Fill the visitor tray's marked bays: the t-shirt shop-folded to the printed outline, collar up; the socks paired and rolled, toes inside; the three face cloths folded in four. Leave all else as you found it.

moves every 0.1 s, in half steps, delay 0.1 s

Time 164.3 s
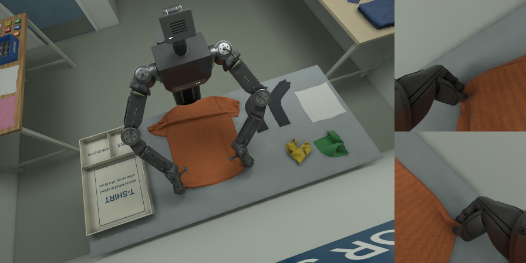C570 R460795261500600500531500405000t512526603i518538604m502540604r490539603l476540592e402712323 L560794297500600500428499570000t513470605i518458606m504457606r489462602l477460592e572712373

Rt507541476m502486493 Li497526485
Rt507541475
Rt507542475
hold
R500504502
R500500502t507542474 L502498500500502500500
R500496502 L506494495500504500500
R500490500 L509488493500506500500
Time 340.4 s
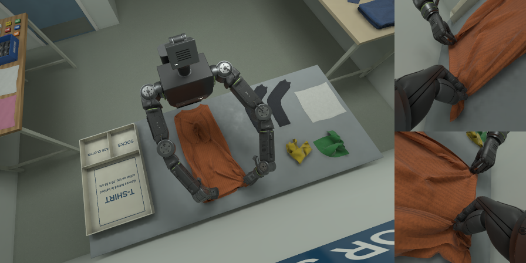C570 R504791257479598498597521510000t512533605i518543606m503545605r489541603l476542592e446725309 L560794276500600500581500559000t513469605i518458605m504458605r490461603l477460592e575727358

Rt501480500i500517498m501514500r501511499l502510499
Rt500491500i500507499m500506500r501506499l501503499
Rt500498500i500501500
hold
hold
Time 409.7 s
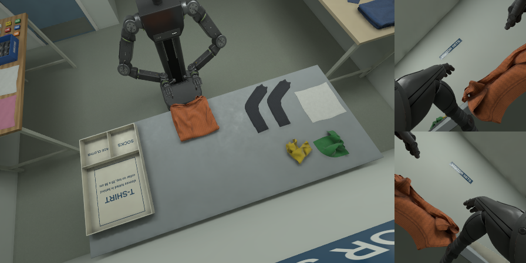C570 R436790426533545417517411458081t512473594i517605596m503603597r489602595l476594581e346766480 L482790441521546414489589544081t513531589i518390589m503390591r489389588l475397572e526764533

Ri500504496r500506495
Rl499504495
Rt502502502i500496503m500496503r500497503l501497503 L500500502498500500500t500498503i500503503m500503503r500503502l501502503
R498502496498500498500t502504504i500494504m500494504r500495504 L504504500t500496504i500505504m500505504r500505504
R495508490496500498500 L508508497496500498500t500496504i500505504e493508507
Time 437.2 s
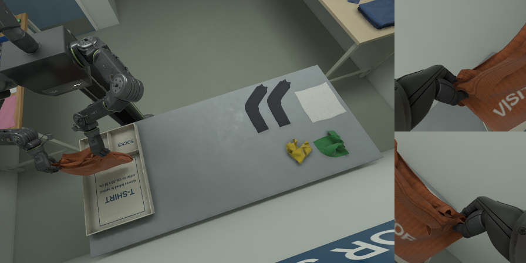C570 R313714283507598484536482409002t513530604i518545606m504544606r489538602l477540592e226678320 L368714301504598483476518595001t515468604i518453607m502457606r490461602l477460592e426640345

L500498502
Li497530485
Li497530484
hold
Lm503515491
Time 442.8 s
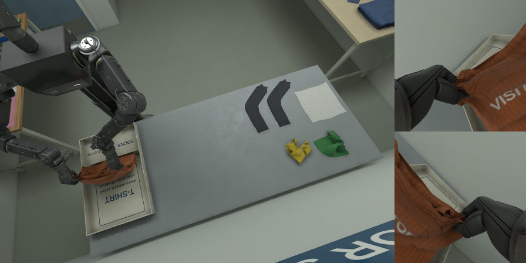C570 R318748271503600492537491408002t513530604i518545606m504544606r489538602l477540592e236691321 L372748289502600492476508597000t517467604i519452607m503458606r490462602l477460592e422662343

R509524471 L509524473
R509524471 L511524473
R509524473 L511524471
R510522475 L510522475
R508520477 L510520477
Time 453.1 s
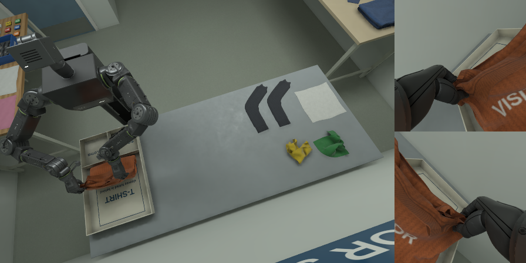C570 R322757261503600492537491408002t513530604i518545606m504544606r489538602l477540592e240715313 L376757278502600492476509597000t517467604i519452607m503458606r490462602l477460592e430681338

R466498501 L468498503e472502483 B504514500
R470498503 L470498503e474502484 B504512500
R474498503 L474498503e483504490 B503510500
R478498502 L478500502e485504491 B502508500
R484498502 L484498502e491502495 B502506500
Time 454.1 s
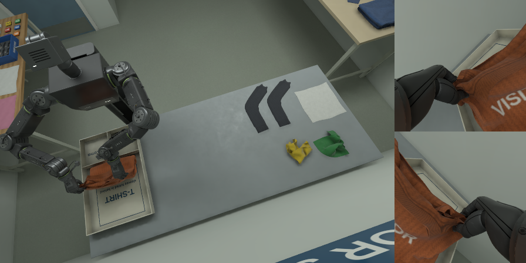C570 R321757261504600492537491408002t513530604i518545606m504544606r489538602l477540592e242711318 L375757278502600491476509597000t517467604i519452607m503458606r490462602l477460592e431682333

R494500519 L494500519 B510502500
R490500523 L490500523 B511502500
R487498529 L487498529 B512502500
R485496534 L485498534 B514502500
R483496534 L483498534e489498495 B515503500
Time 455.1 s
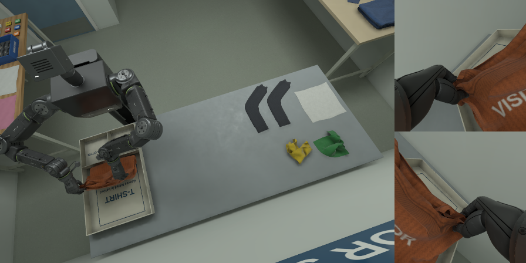C570 R321757260504600492537491407002t513530604i518545606m504544606r489538602l477540592e241706313 L376757277502600491476509597000t517467604i519452607m503458606r490462602l477460592e436682321

R487498527 L489498527 B512502500
R488498525 L490500525 B510502500
R492498521 L492500523 B508501500
R496498518 L494498519 B506501500
R497498512
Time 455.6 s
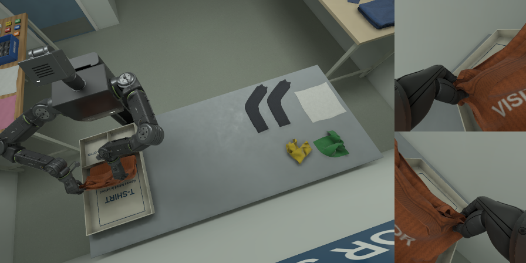C570 R321757260504600492537491408002t513530604i518545606m504544606r489538602l477540592e240703311 L376757277502600491476509597000t517467604i519452607m503458606r490462602l477460592e438684314

L499498506
hold
hold
hold
hold
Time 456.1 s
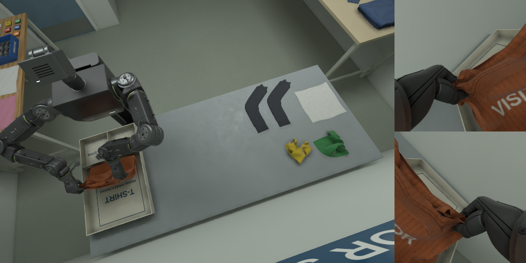C570 R321757261504600492537491407002t513530604i518545606m504544606r489538602l477540592e240702311 L376757278502600491476509597000t517467604i519452607m503458606r490462602l477460592e438684314

hold
hold
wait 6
R502502500 L502504500e496496498
R503508494504500502500 L503508494502500502500e496494498
R507516487506500503500 L507514487506500501500e496496498
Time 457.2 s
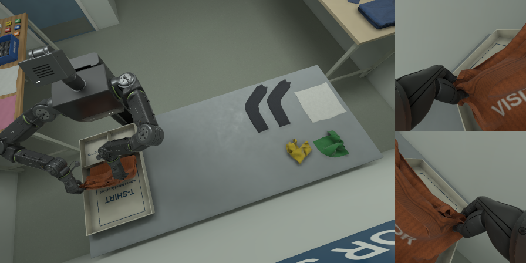C570 R321757260504600492537491407002t513530604i518545606m504544606r489538602l477540592e240703311 L376757278502600492476509597000t517467604i519452607m503458606r490462602l477460592e438684314

R508520483508500503500 L508518483508500503500e500500500
R510524479508500503500 L510524479508500503500
R510526477508500503500 L510528477508500503500
R510528475509500505500 L510530477510500503500
R510528475509500505500 L510528475510500501500
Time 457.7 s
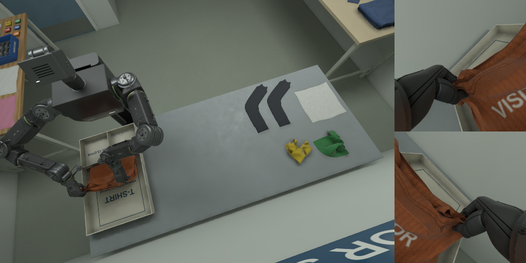C570 R322762256501600498537497407002t513530604i518545606m504544606r489538602l477540592e244707307 L377762273500600497476503597000t517467604i519452607m503458606r490462602l477460592e437684313

R511528473511500505500 L512528475510500503500
R511526473510500503500 L512528475510500503500
R511526473510500503500 L512528475510500503500
R512526475508500503500 L511526473508500503500
R510528475509500505500 L511526473508500503500e494526499
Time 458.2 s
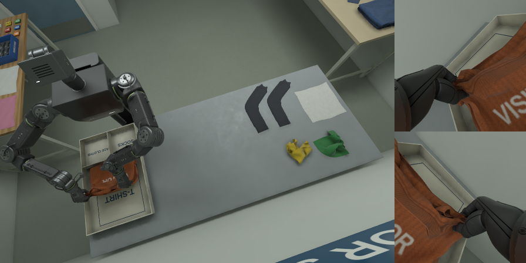C570 R325769250498600505537506407002t513530604i518545606m504544606r489538602l477540592e249712303 L379769268499600506476494597000t517467604i519452607m503458606r490462602l477460592e437688313

R509526473509500505500 L511526473508500503500
R511526473511500505500 L511526473510500503500
R511526471511500505500 L511526473510500503500
R511526471513500505500 L511526471512500503500
R511524471513500505500 L511526471512500503500
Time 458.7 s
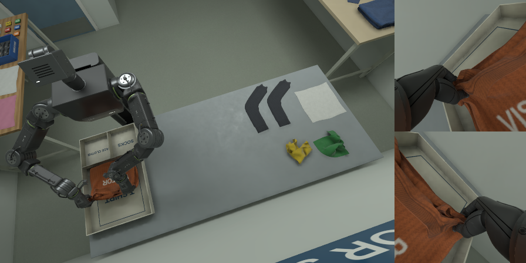C570 R327775244495599513537514408002t513530604i518545606m504544606r489538602l477540592e256716298 L381775261496599514476486596000t517467604i519452607m503458606r490462602l477460592e435693313

R511524471513500505500 L511524471512500503500
R511526471513500505500 L511524471513500505500
R511524471513500507500 L511526471515500505500
R511524471513500507500 L511524471515500505500
R511522473511500507500 L511522471512500503500
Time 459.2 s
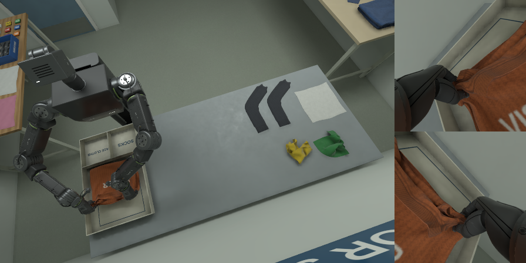C570 R329781237491597523536525410002t513530604i518544606m504544606r489538602l477540592e265719293 L383781255494597524477475594000t517468604i519452607m503458606r490462602l477460592e431698312

R510520475511500505500 L510520475510500503500
R508516479508500503500 L508518481508500501500
R507510485506500503500i497473485 L507512485506500501500
R505506493
hold
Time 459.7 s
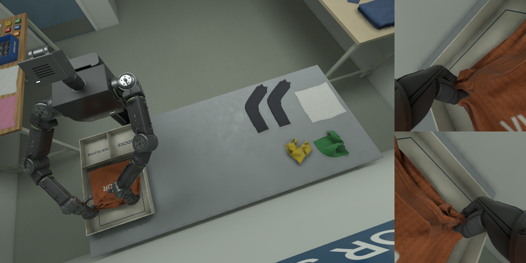C570 R330786232488594531535534413002t513530604i518544606m504544606r489538602l477540592e273721289 L385786249492594533478466591000t518468604i519452607m503458606r490462602l477460592e426703311

L502500502
hold
hold
hold
hold
hold
hold
L502498502
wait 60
R502502498504500502500 L504502500502500500500
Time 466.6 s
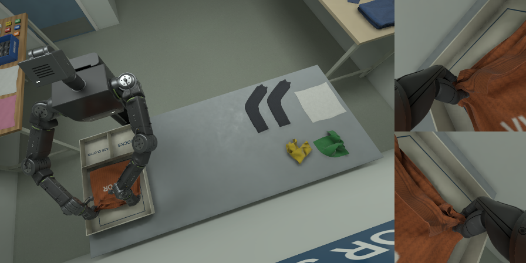C570 R331786231487594532535534413002t513530604i518544606m504544606r489538602l477540592e274721289 L385786249492594533478466591000t518468604i519452607m503459606r490462602l477460592e425703311

R501508494506500501500 L506508495506500501500
R503510492508500503500 L505512493508500503500
R503512492508500503500 L505514493508500503500
R505510491508500503500 L505512491508500501500
R503510492508500503500 L505512493508500501500
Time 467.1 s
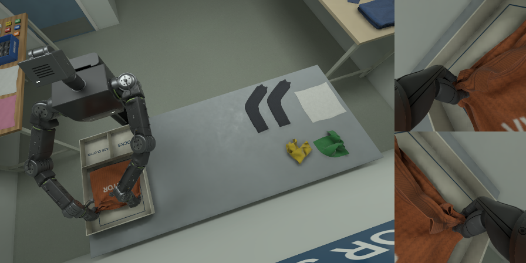C570 R331788230486592536534539415002t513530604i518544606m504544606r489538602l477540592e278722287 L386788247490592538478461590000t518468604i519452607m503459606r490462602l477460592e422706311

R504506496
hold
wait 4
R500500500
hold
L502500502
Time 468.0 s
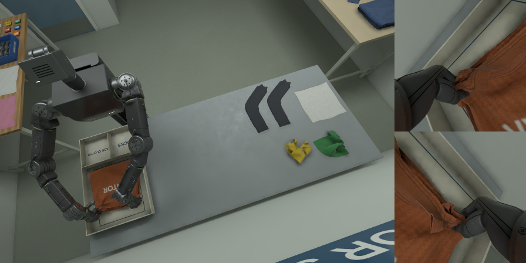C570 R331790228485591539534542416002t513530604i518544606m504544606r489538602l477540592e282722286 L386789246490591541479458588000t518468604i519452607m503459606r490462602l477460592e418708311

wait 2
R502498500498500500500t506542473m501486492l499500500 Lt502459473i496530484m502513492
R502498500496500498500t503527488i499489495m500499498r498512504l495510502 L502500502496500500500t499474488i498515495m500499499r498488504l495490502
R502498500494500499500t500490502i500520502m499526502r498535504l495531501 L502498502492500499500t495512503i500483502m500472503r497465504l494470501
R502496500492500497500t500464500i500538500m500542500r498545501l500544495 L502498500490500497500t495540500i499465499m499457500r498456501l500456494
R502496502490500497500t500454497i499543496m501539498r502539496l503533494 L502496500488500497500t496547496i499459495m501461498r500463497l504464492
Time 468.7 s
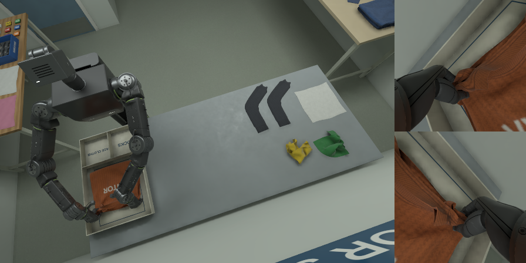C570 R331790228485592537534540415013t513529605i519553608m503556608r487559607l471558595e281722287 L387790246490592539478460589013t516470606i518445608m502444608r487441607l471442594e419708311

R502496502487500495500t500462495i499532494m501522497l503518494 L502496502488500497500t498539494m501478497r503480496l505479492
R500496504487500495500t500484496i499514496m501515497r502511497l503508496 L502496504488500497500t499516496i500486496m502484496r502489497l503491496
R500496502487500495500t500497499i500503499m500511497r501504499l502506496 L500496504488500497500t500503499l501496498
R500496502487500495500m500505499 L502496502486500497500m500496499
R500496504487500495500m499500500 L500496504486500497500
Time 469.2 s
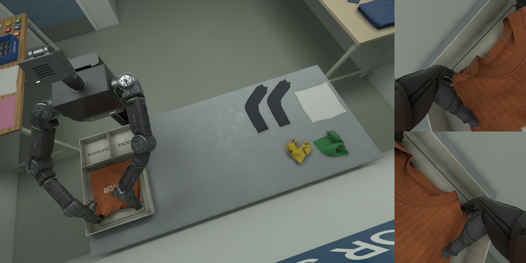C570 R332789227489595529535531412081t513488602i518591603m504592604r489591602l477587586e277723288 L387789245493595530477469592081t512513602i518411604m504408604r489410602l476411585e422706311

R500496504487500495500m500498501 L500496504486500497500i500499500
R500496504487500495500 L500496504488500497500
R500496504487500495500 L502496504488500497500
R500496504487500495500e483498508 L500496504488500497500
R500496504487500493500 L500496504486500497500
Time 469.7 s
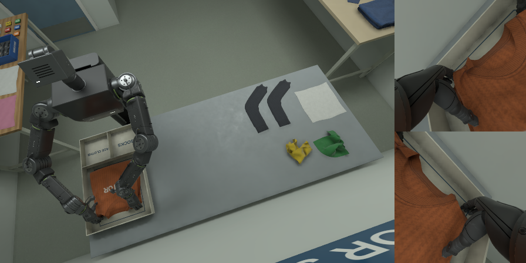C570 R331789227492598519536521409081t513488603i518590604m504591605r489591602l477586586e273723291 L387789245495598520477479595081t513512602i518410604m503409605r489410602l476411585e425705311

R500496504485500495500 L501496506486500497500
R500496504487500495500 L501496506486500497500
R500496504487500495500 L500496504488500497500
R500496504487500495500l499502499 L500496504488500497500e507510505
R500496504487500495500 L500496504488500497500
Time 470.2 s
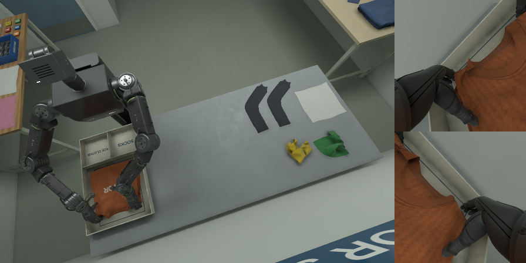C570 R332788227496599511537512408081t513488603i518590604m504591605r489591602l477587586e269723293 L387788245497599511477489597081t513512602i518410604m503409605r489410602l476411585e428704312

R502496504487500495500 L500498504488500497500
R500496504489500495500 L500498504488500497500
R500496504490500497500 L502498504490500497500
R500498504492500497500 L502496504492500499500
hold
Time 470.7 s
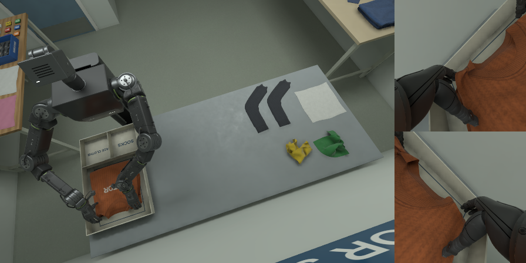C570 R332788227499600501537501407081t513488603i518590604m504591605r489591602l476589585e267724295 L387788245500600501476499597081t513512602i518410604m503409605r489410602l476411585e429705313

R500498502
hold
hold
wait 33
R499490494 L508492497
R497482486 L513482493
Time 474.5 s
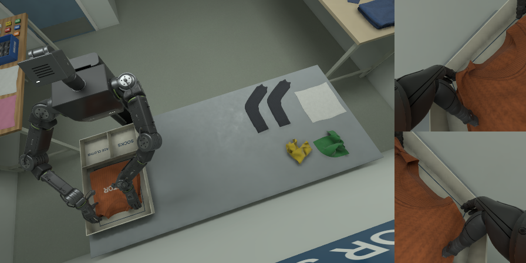C570 R331788227500600500537500407081t513488603i518590604m504591605r489591602l476589585e266724296 L387788245500600500476500597081t513512602i518410604m503409605r489410602l476411585e430706313

R495468486 L515468492498500498500
R493456493498500500500 L512456499
R494442503496500498500 L509444505496500498500
R495432507 L505434510
R495432513496500498500 L501432514494500499500
